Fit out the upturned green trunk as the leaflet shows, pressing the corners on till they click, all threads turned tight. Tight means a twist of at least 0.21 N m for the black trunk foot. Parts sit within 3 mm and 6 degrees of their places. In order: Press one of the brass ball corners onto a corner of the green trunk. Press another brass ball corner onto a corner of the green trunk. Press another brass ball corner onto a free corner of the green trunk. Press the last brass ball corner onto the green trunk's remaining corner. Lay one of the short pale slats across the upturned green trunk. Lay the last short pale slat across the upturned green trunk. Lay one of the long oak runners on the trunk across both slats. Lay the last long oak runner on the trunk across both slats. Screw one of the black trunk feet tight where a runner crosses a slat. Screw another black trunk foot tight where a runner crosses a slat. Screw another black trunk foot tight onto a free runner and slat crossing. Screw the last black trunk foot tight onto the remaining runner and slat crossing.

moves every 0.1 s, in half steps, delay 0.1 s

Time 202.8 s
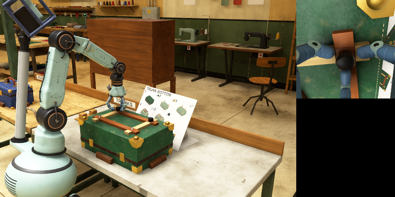C518 R454645651500600500592500540039t500473633i524513633m476514632e395540603

R500500500500390500500
R500502500500390500500
R500502500500390500500
R500500500500390500500
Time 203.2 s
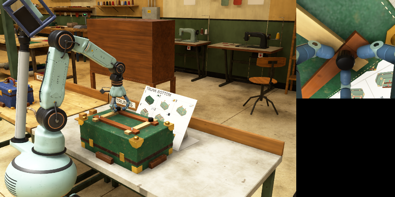C518 R454645651500600501542499591039t500473633i524513633m476514632e395540603

R500500500500390500500
R500500500500392500500
R500500500500390500500
R500500500500392500500
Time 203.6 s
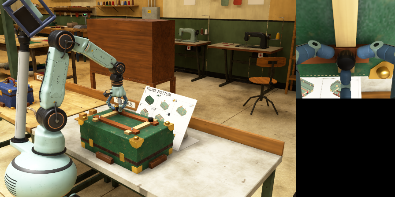C518 R454645651500600501460500592039t500473633i524513633m476514632e395540603

R500500500500390500500
R500500500500390500500
R500500500500392500500
R500500500500390500500
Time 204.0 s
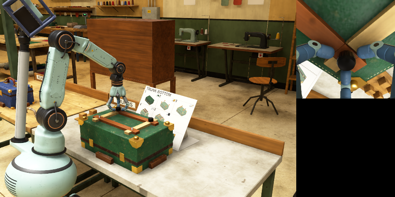C518 R454645651500600500405500532039t500473633i524513633m476514632e395540603

R500500500500392500500
R500500500500398500500
R500500500500438500500
R500500500500480500500
